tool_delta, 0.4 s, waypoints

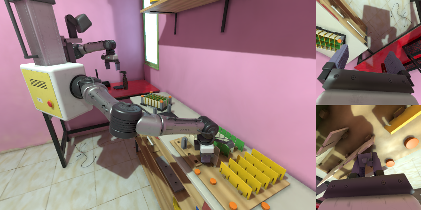R 214 507 527, 11 99 6, -10 7 -99, 22. L -364 220 1209, 0 100 0, -88 0 48, 94. Base. Camera 557, 0 41 91, 100 1 0

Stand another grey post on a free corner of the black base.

R508484397499502503479 B500500500
